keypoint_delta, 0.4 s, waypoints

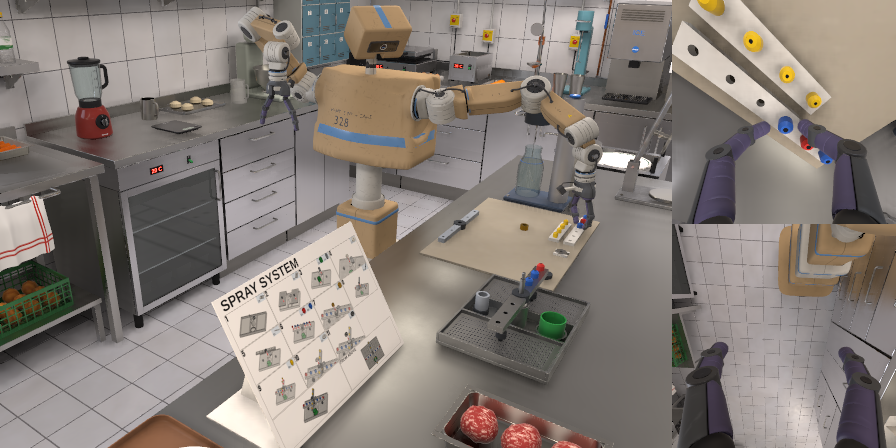R -189 485 1963, 0 100 0, 83 0 -56, 126, tips 0 -74 146, 0 74 147. L 793 737 1721, 10 99 2, -18 0 98, 32, tips 0 24 146, 0 -24 146. Base. Camera 774, 0 40 92, 100 -1 0

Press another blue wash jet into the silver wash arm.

R500500500 L502500502500501491496501509t500494500i500504501
